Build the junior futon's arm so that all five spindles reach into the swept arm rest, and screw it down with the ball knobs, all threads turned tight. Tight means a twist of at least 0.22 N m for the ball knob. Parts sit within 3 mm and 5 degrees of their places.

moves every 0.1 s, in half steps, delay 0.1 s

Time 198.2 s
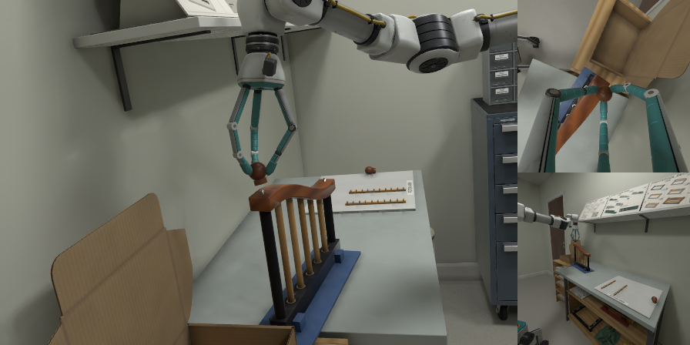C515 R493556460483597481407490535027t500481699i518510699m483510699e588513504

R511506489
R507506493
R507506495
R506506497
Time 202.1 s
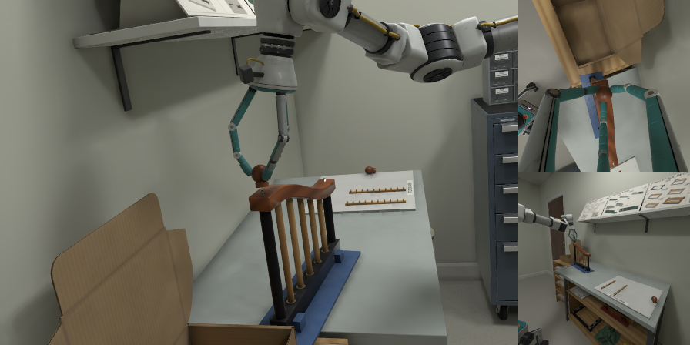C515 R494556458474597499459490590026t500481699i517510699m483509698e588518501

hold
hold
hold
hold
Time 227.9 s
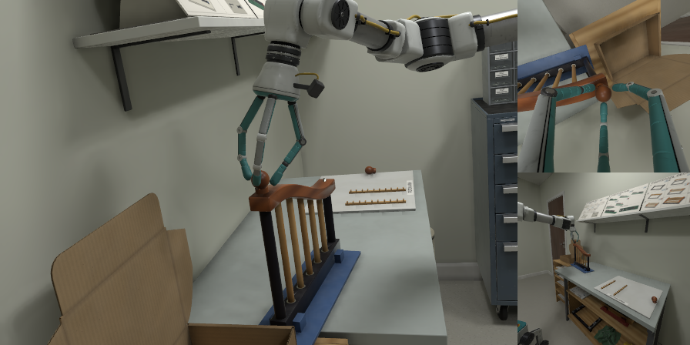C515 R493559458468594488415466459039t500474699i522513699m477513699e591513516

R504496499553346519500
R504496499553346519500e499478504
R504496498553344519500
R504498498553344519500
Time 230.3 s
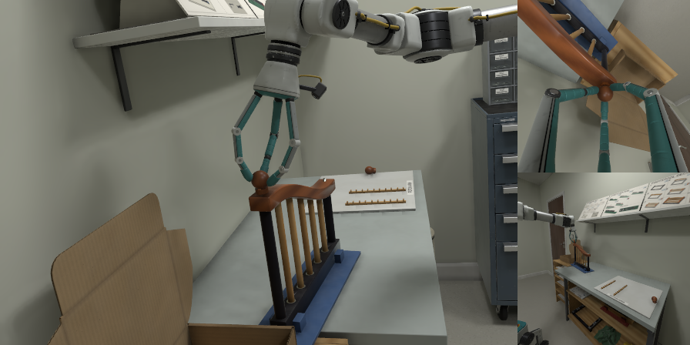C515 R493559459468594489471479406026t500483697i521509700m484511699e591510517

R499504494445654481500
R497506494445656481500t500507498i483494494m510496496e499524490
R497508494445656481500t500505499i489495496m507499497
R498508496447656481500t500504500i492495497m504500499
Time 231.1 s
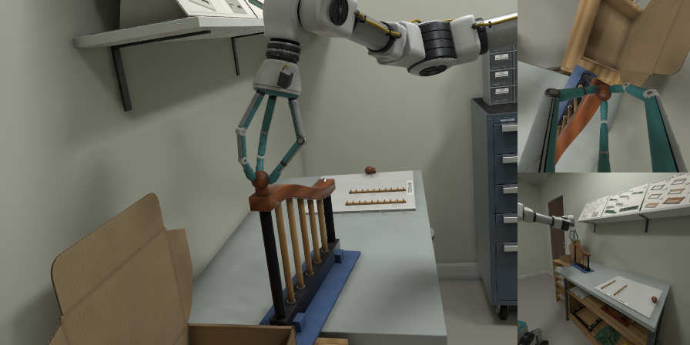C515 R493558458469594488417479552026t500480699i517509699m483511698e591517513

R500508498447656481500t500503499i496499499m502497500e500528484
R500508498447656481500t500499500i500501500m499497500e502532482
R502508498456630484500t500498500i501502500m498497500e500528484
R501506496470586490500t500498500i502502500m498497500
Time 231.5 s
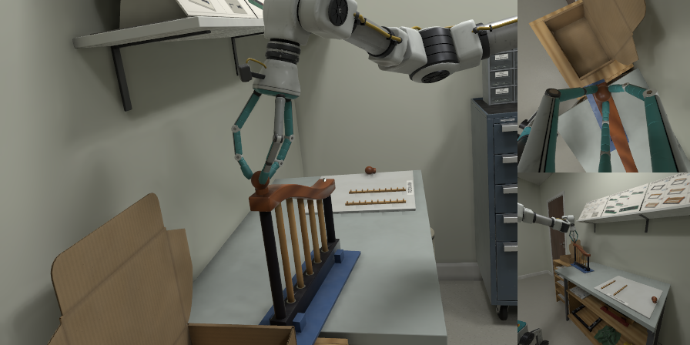C515 R493558458468594488485507599028t500479699i517508699m484514698e591520511

Rt500498500i502502500m499500500
Rt500497500i502502500m498500500
Ri502502500m498501500
Ri502502500
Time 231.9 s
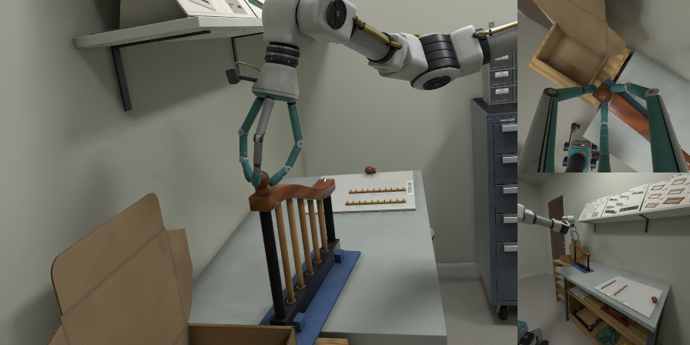C515 R493559458468594488523520595033t500476699i520510699m481512699e591523510

R504496499502492502500t500499500i502502500m499500500
R504496499515454506500t500499500m498500500
R504496499532408512500i501501501m498500501
R504496499544370516500t500499500
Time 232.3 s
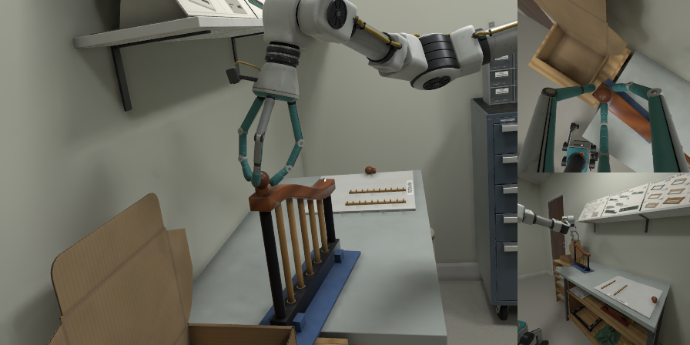C515 R493559458468594488518518597038t500474699i522513699m479513699e591523510

R504498499551354518500e502472518
R504498499553348519500
R504496499553346519500
R504498498553346519500
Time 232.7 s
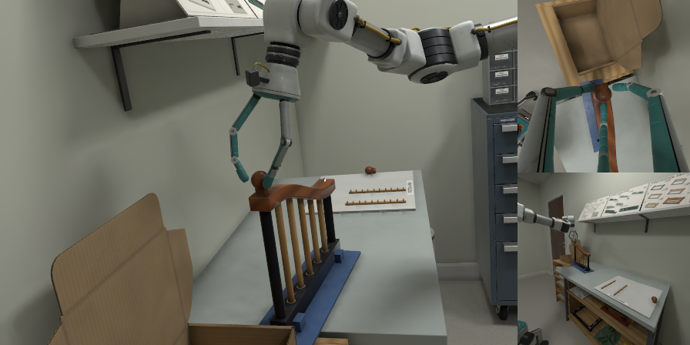C515 R493559458468594488447493585040t500474699i523513700m477513700e591519513

R504496498553344519500e500474512
R504496498553346517500
R504496499553346517500
R504496498553346517500
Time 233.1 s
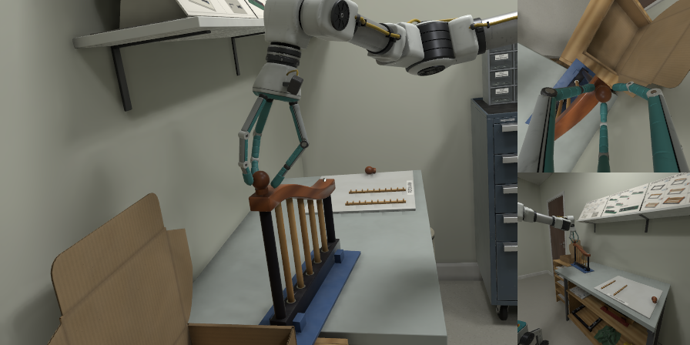C515 R493559458468594488406469513040t500474699i523513700m477513700e591515515

R504498498553344519500e501480508
R504498498553344519500
R504496499553344519500
R504498499553346519500e501476508
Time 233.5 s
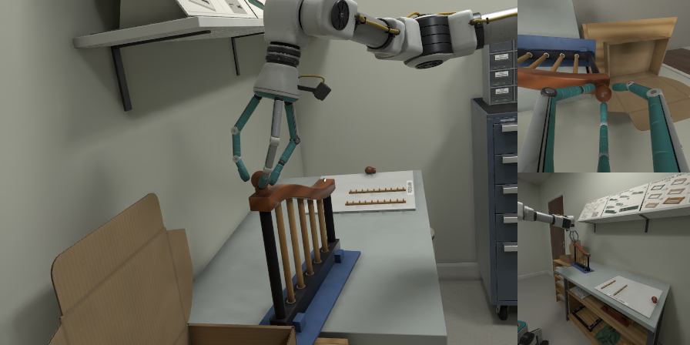C515 R493559458468594488434469431040t500474699i523513700m477513700e591512516

R502496500553346519500
R502496498553346519500
R504496499553344519500
R504496498553344519500
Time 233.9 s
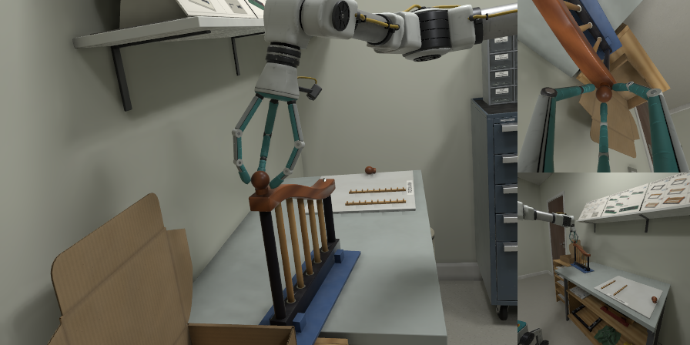C515 R493559458468594488512492401040t500474699i523513700m477513700e591508518

R504498498553344519500t500502500i497498500m502499500
R504498498553346519500t500504500i495497500m504497500e498484498
R504498499553346519500t500504500i495497500m504497500
R504496499553346519500t500504500i495497500m504498500
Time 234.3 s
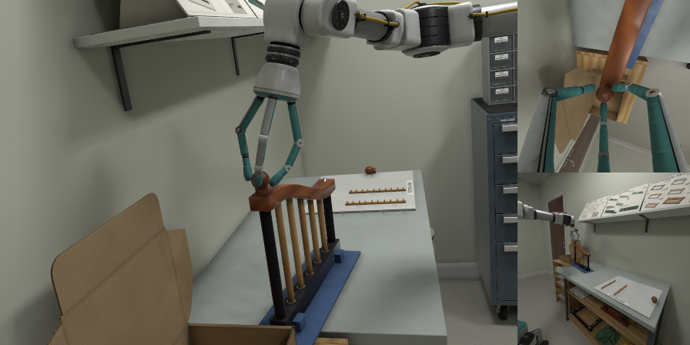C515 R493559458468594488581520445035t500476699i520511700m479512699e591506518

R504498499549360518500t500504500i499500500m501500500
R502496500521438509500t500504501
R502496498490528497500t500502499i495496498m505498498e500498500
R504496498464604488500t500505498i489493496m511494497
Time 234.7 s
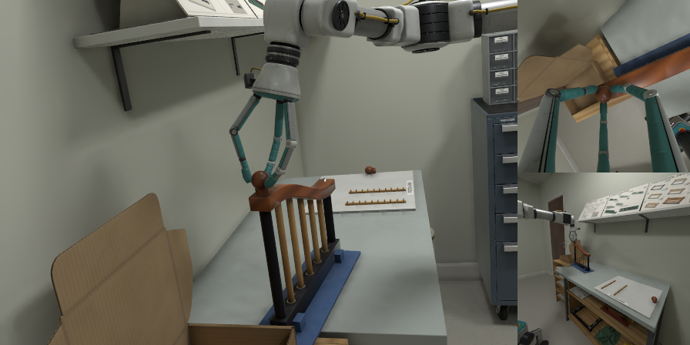C515 R493559458468594488592533519030t500480700i518511700m480511700e591504518

R504496498453638482500t500508497i485491495m514491496
R504496498449650480500i486495496m512490496
R502496498447654481500i485496496m512489495
R504496498447656481500m512488495
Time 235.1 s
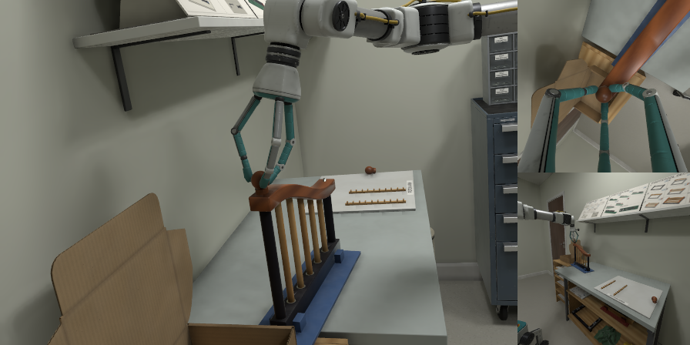C515 R493560458468594488587523456027t500481699i517508699m483512700e591506518

R504498498447656481500t500508498i482496495m513490495e499514494
R502500498447656481500i481496494
R501498496447654481500t500508498
R501500496447654481500t500507498i481496494
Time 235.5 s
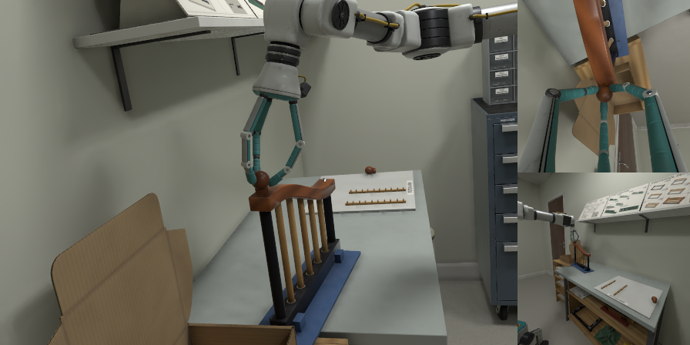C515 R493559458468594488524496403026t500482698i518509700m483510700e591508518

R501500494447654481500
R501498496447656481500i480497494e499520490
R501496496445656483500i479499494m511490496
R502494498445656483500
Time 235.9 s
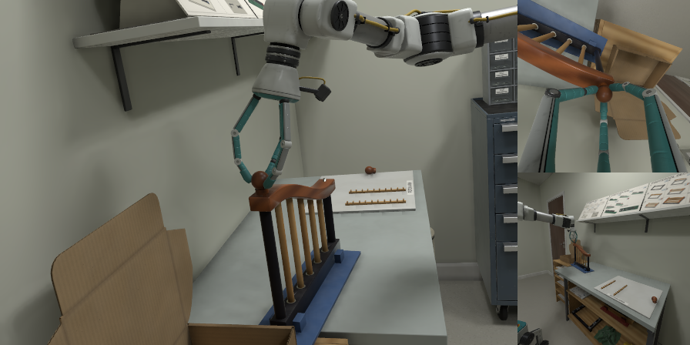C515 R493560458469594489444472422026t500481698i519507700m483510699e591511516

R502494498445656483500e499520492
R502492498445656481500i478500493m513492496
R504496498445656481500t500510497i483494493m513495496
R504498498447654481500t500509497i492490496m510497497e500522488
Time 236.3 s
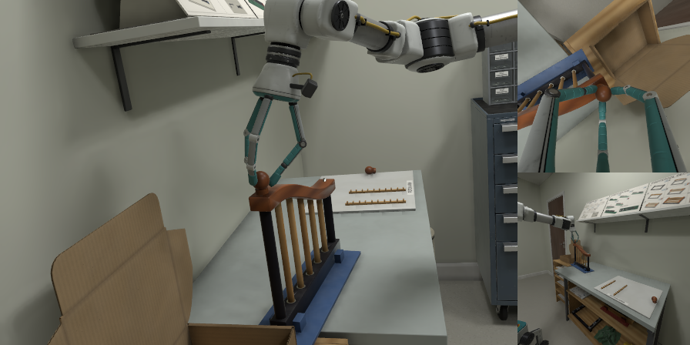C515 R493559458468594488405468500026t500479699i512515699m483507699e591514515

R505498493447654481500t500510497i495486497m509495498
R503498492447654481500t500512497i493486496
R503498492445654481500t500509497i493490497m505496498
R503496492445654483500t500503499i498497499m502499499e498526482
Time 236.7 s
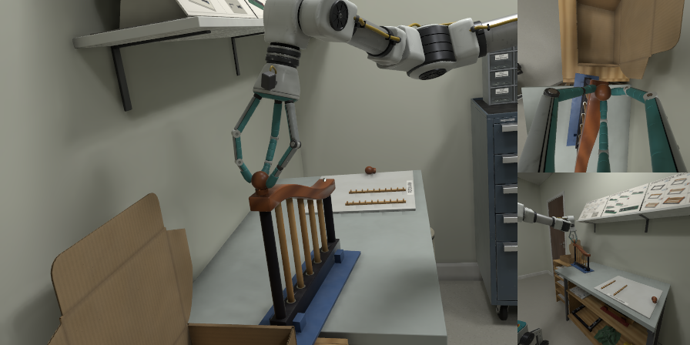C515 R493560459468594489438488577026t500478699i512513699m485508698e591518513

R503496494449648482500t500500499i500501500m500501499e500522482
R503498496462610487500t500499500i501501500
Rt500497500i501502500m500498499
Rt500497500i501501500m499499499
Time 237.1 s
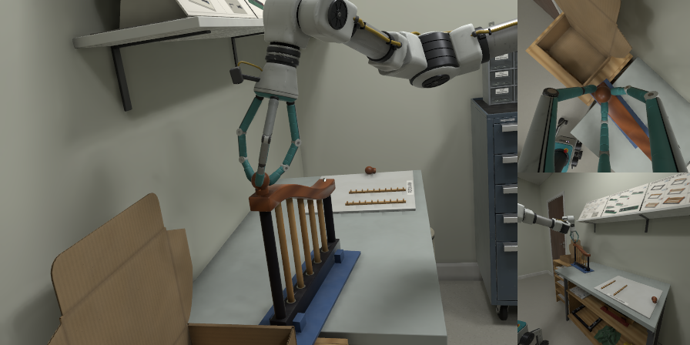C515 R493560458468594488512516598030t500477699i514514699m483512698e591522510

Rt500497500i502502500m498499499
Rt500499500
hold
R502496498508476503500
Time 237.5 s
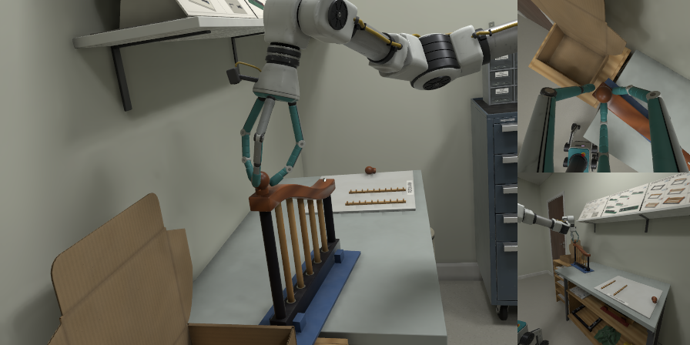C515 R493560458468594488523520595035t500474699i516517699m481511697e591523510

R502496498523430509500
R502496500538388513500
R504498499549360518500m501500500e498470518
R504498499551350520500
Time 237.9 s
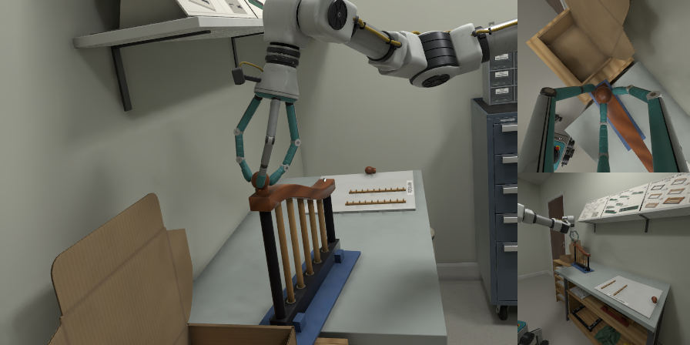C515 R493560458468594488485508599036t500474699i517517699m480511697e591521511

R504498499553346519500
R504496499553346519500
R504496498553346519500
R504496498553346519500
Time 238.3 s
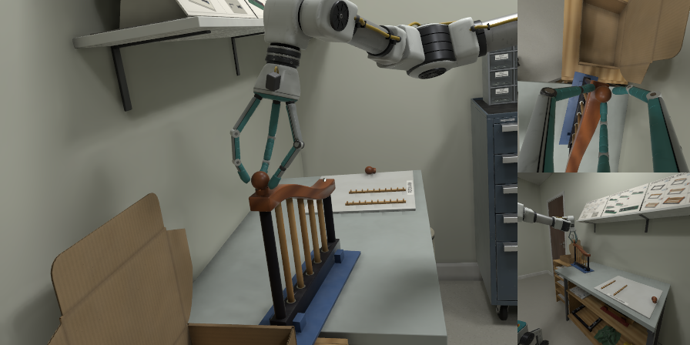C515 R493560458468594488419479554036t500474699i517517699m480511698e591517514

R504498498553344519500e499472510
R504496498553344519500
R504496499553344517500i503499500m499501501
R504496499553346517500i505498500m498501501
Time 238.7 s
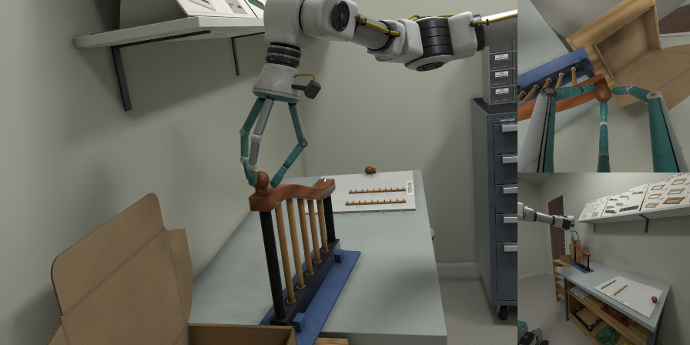C515 R493560458468594488411466469035t500474699i517517699m481511698e591513516

R502496500553346519500i505498501m497501502
R504498499553346519500i503498501m498501501
R504496498553346519500t500500501e501480504
R504496498553346519500
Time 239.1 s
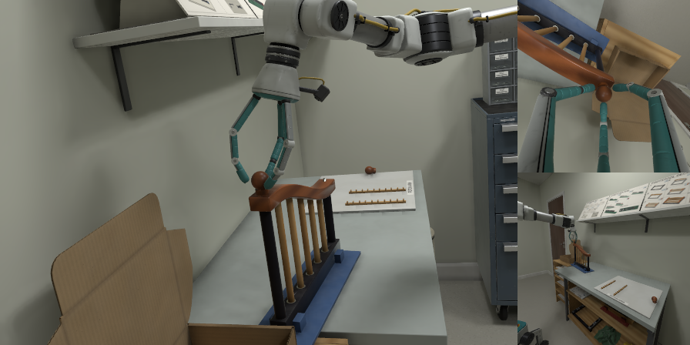C515 R493560458468594488470478407040t500474699i523514700m478513699e591511517

R504496498553344519500
R504498498553344519500
R504498499553344519500e501480504
R504498498553346519500t500506500i495497500m504498500
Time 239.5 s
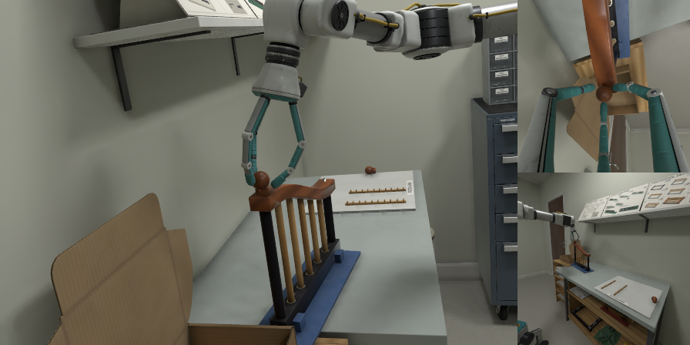C515 R493560458469594488552506415040t500474700i523514700m478513699e591508517

R502496500553346519500
R504496498553346519500t500506500i495497500m504498500
R502496498553344519500t500506500i495497500m504498500
R504496498536394514500t500502499i498498499m502499499
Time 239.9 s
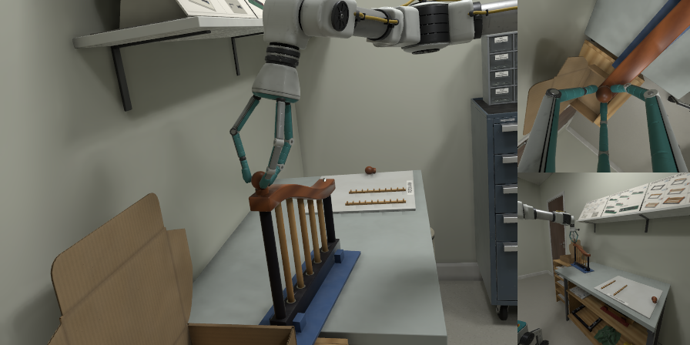C515 R493560458469594488594530486030t500480700i518511700m480511700e591505518

R504496499504484503500t500505498i493495497m507496498e498500500
R504496498475570493500t500509496i489492495m513494495
R504496499458626485500t500508497i490492496m511495496
R504496499451646482500t500507498i489494496m509494497e499512494
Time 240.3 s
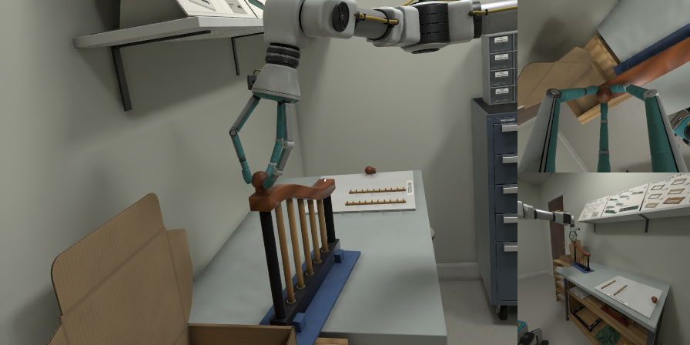C515 R493560458468594488595532496027t500482699i518510699m483511699e591505518

R504496499449654480500i488496496
R504496498447654481500i488498497m508491497
R504498498447654481500e499514494
R503498496447654481500
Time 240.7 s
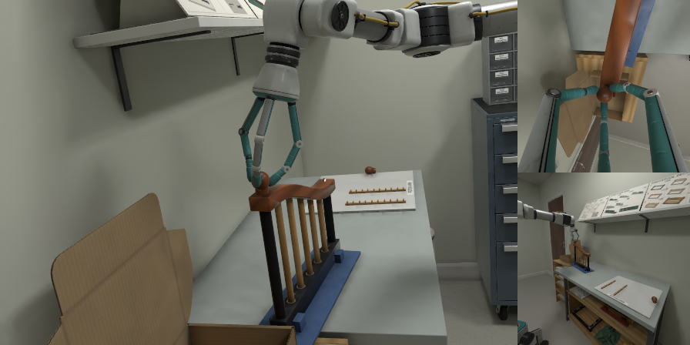C515 R493560458468594488561511422027t500482699i519509699m482511699e591507518

R503500496447656481500t500507498i484497495m510492496
R503500494447656481500t500508498i482496495m511492496
R503500494445656481500t500509498m512491495e499520494
R501496494445654483500i480496494m513492496
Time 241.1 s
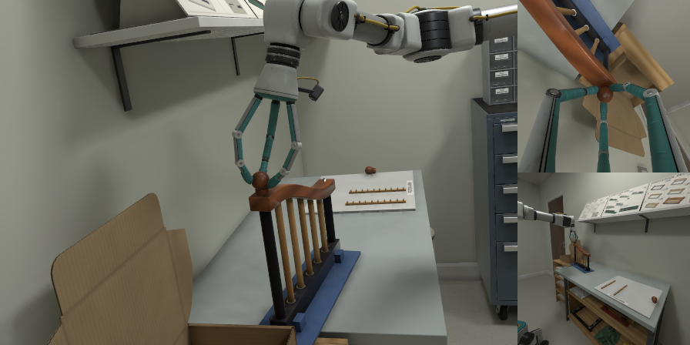C515 R493560458468594489482482403026t500482699i519508700m483509699e591509517

R501496496447654483500i481499494
R501494496447654483500i480500494
R501494496445656481500e496518488
R501492496445656481500
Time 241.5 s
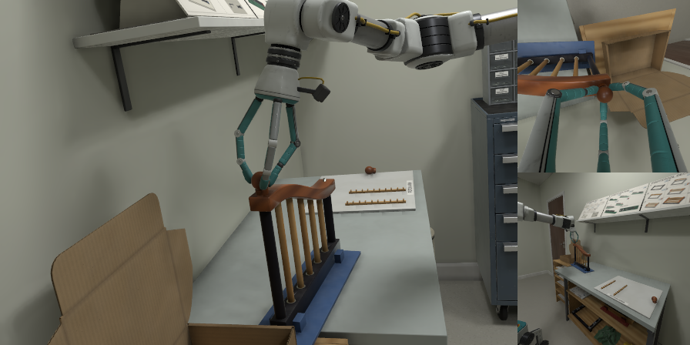C515 R493560458468594489416467457026t500483699i520507700m483510699e591513516

R501492496445656483500t500507498i478501493m512492496
R501490496445656483500m515493495
R502492498447656483500i481494493m516497495e500522488
R502492498447656483500t500506499i490492496m511501498e498520484
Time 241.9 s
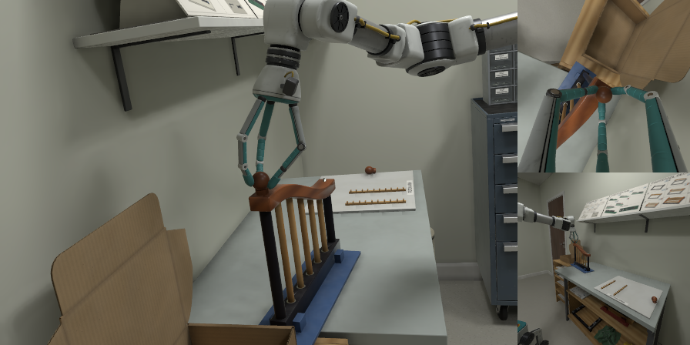C515 R493560458468594488413476543026t500482699i514514699m481506699e591516514

R502492500447654483500t500507498i490490496e500520488
R504492498447654483500m511499497e500524484
R504494499447656481500t500506498i490495497m510496497e502526482
R504494499456630484500i489498497m508494497
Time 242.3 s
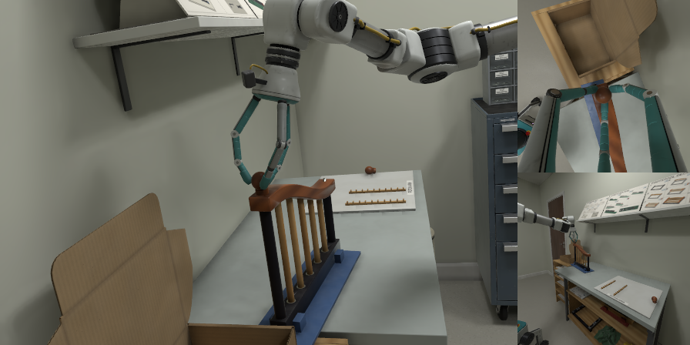C515 R493560458468594488474503597026t500481700i517509699m484513699e591519512

R504496499470586490500t500508498i489500497m506490497
Rt500508498i488501497m506487497
Rt500510497i487500497m507485496
R506498497t500511497i486500496m508483495
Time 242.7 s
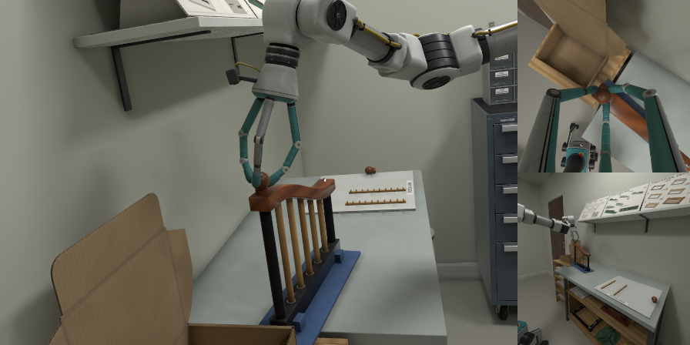C515 R492560458468594488522520596026t500481699i516508699m485515699e591522510

Ri485500496m508482495
R506498497500502500500t500508497i489500497m508489496
R506498497498506498500t500503499i496500499m502496499
R506498497500502498500t500499500i501500500m500501500
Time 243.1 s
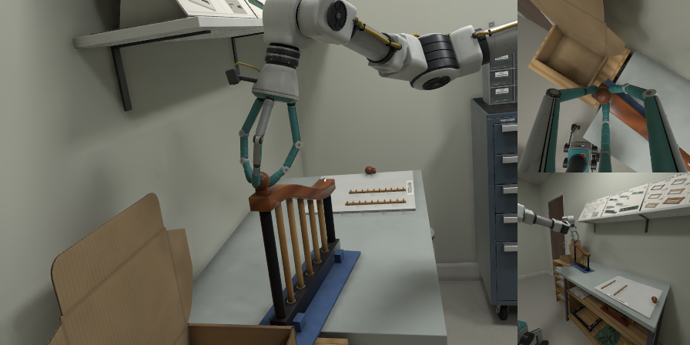C515 R492560458468594488523520595026t500481699i516508699m485515699e591523510

R506498497513464504500t500499500i501501500m499501500
R506498497528418511500t500498500i501501500m498501500
R504498498540384515500t500498500i501502500m497501500e498476512
R504496498544370516500t500494500i505503500m494502500
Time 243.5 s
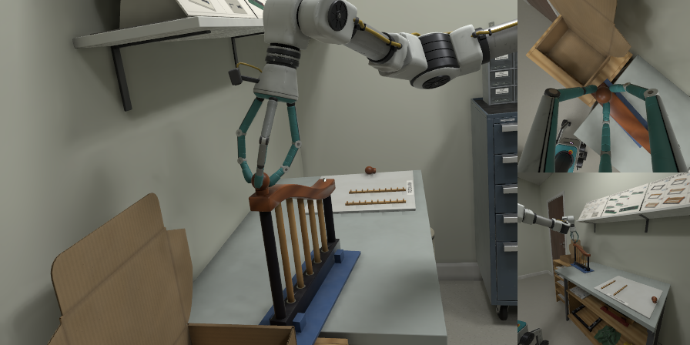C515 R493560458468594488501513599031t500478699i518509699m483516699e591522511

R504496499544370516500i505504500m495499500
R504496499542376515500m496498500
R504498499532408510500m498497500
hold
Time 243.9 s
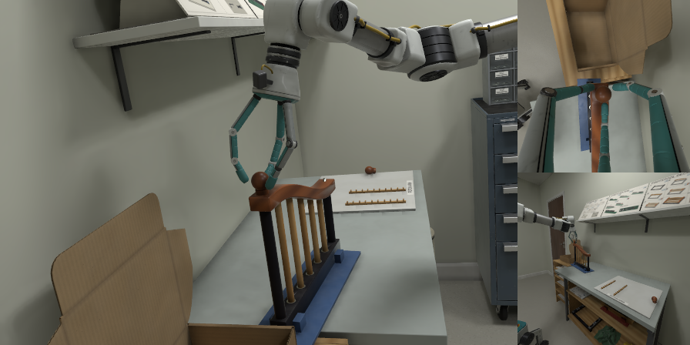C515 R493560458468594488437488577042t500473699i523513699m477515699e591519513

hold
hold
hold
hold
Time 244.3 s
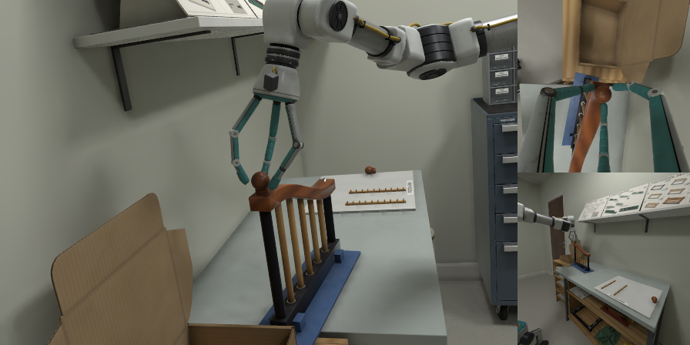C515 R493560458469594488426484565042t500473699i524513699m476514699e591518513

R504494498t500505500i496498500m504497500
R506492497
Rt500505500m504497500
Rt500505500i497498500m504498500
Rt500501500i497498501m501500500
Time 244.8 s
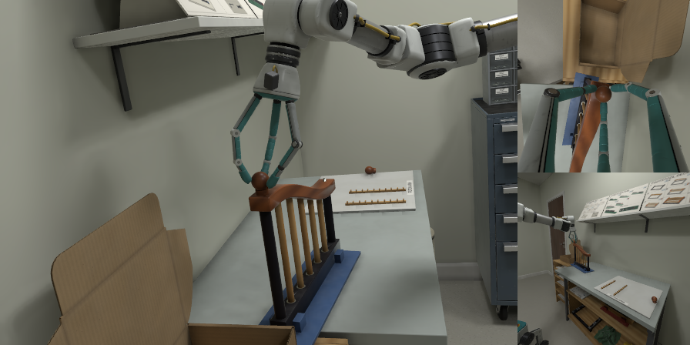C515 R493560458469594488426484566032t500478700i520511699m480511700e591517513

R504496498500502502500t500499500i497498501
R504496498500514502500i496498500
R503496496500530500500i499499500e497494490
R503496494500542500500t500510497i488494496m512493496
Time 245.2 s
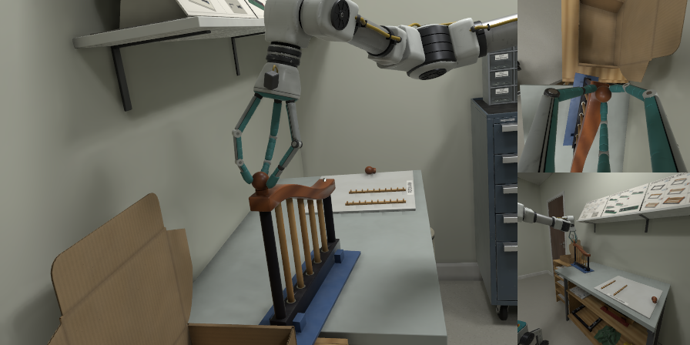C515 R493559458468594489429483568031t500477700i517509700m480512700e591518513

R503496494500548500500t500518494i479489491m521487492
R505496493500550500500t500516495i481490492m519488493
R503496494500552500500t500516495i478490491m521485491
R503494494500552500500t500519494i474489490m522483490
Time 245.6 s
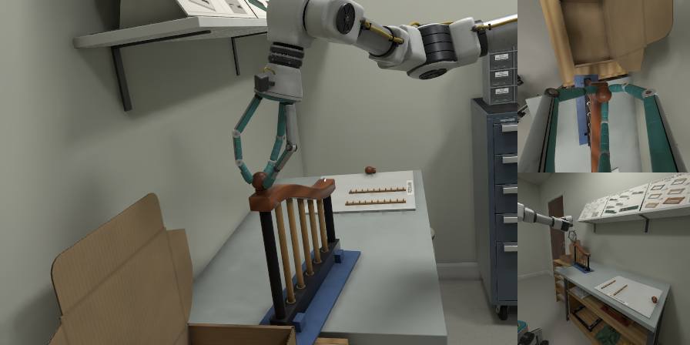C515 R493560458466594497448484584027t500480699i517507699m483513699e590517511

R503494492500550502500t500521493i470489488m524481488
R503494494500536502500t500523492i467488486m527478487
R503494496
Rm526477486
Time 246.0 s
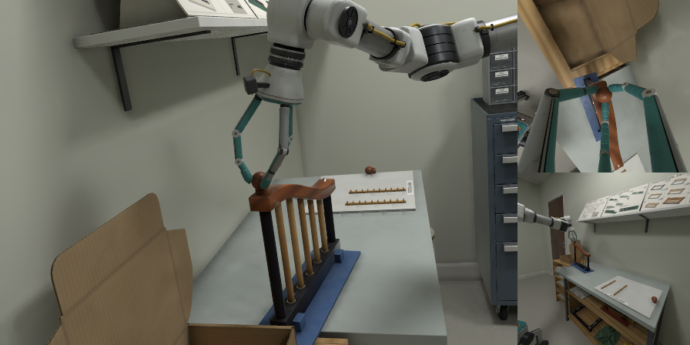C515 R493560458466594506469484594026t500481698i517506699m484513699e589518506

Ri467489486
hold
Ri467490486m526476486
hold
Ri467491487m526475486
R506490497
R506488497
Ri467492487m526475486
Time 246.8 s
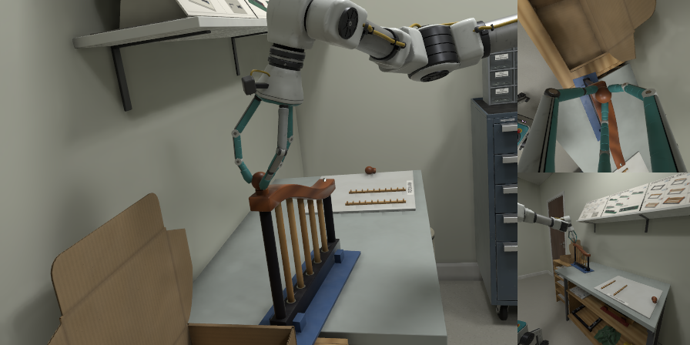C515 R493560458466594506471483594026t500480698i516506698m483513699e589518505

hold
R506490497500502500500
Ri467493488m526474486
hold
Rt500513496i482495494m515485493
Rt500501500i498499500m502499500
Rt500499500i501500500m499500500
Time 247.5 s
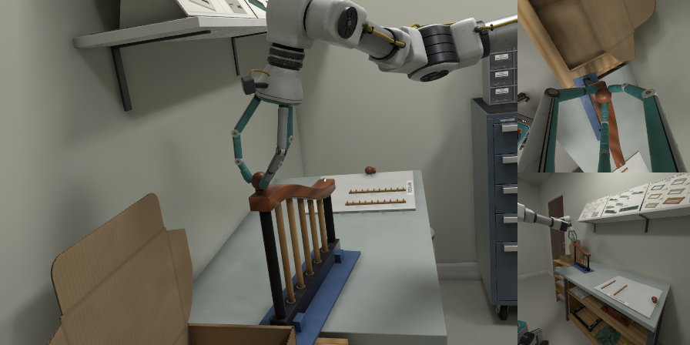C515 R493560458466594506471483594026t500480698i516506699m482513700e589518505

Rt500499500i501501500m500500499
R506496499t500498500i502501500m500500499
Rt500497500i502502500m498501500
Rt500493500i507506500m494502500
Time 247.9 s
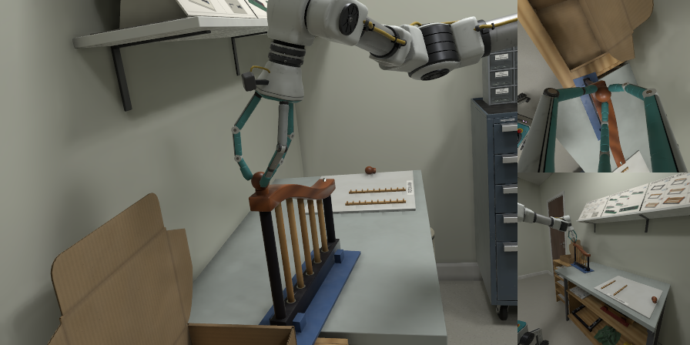C515 R493558457466594506472483594031t500478699i518507699m481514700e589517505

Ri507506500m494501500
Rt500497501
Rt500499501i502502500m499499500
R506492499500498500500
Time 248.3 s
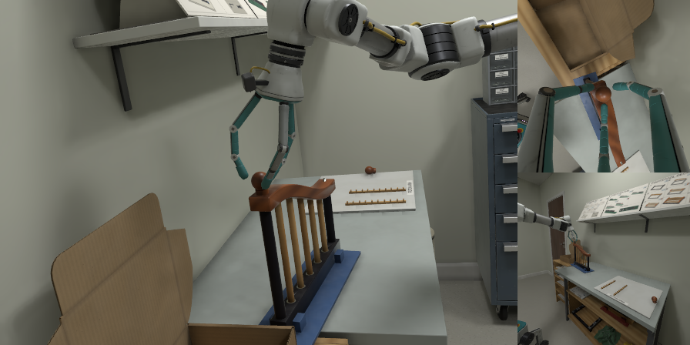C515 R493559458467594507472483594045t500471699i525513699m475516700e589517505

R512480500498492500500i500501500
R525466509496482499500
R546456528492468499500
R563460550490452497500t500501500i499500500m501499500e534504611
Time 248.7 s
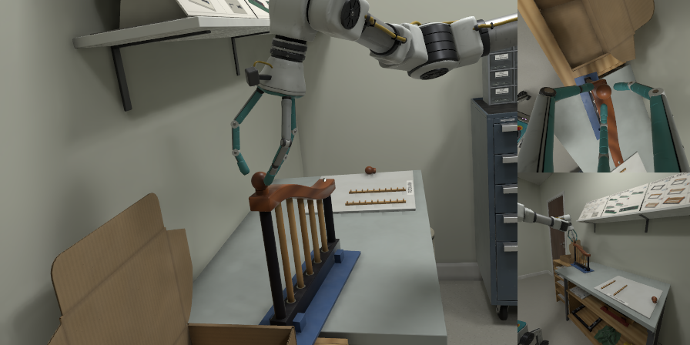C515 R495556458467594504467485593046t500471700i525514699m475515700e589517507

R574476575488438500500e550510641
R576494589488430500500
R573512598490424501500
R566522594494426501500
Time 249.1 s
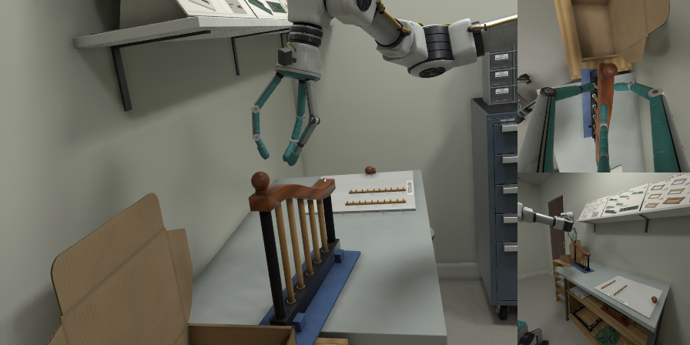C515 R505553468468594487439490578044t500472700i525514699m476514700e595518526

R555528584496432502500
R543524567498442502500
R530518547500458502500
R520512530502472500500
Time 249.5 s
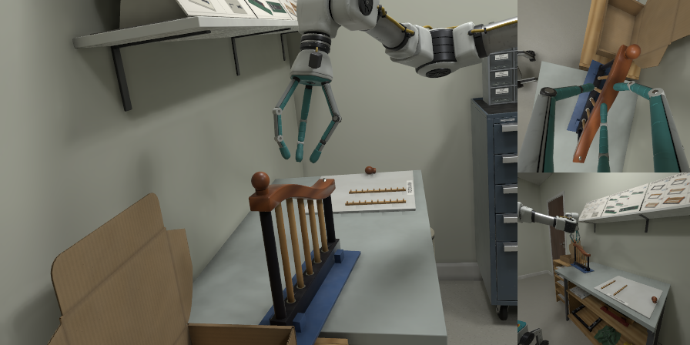C515 R514557481474593475415490552044t500472700i525514699m476514700e606521543

hold
hold
R504498499500498500500
hold
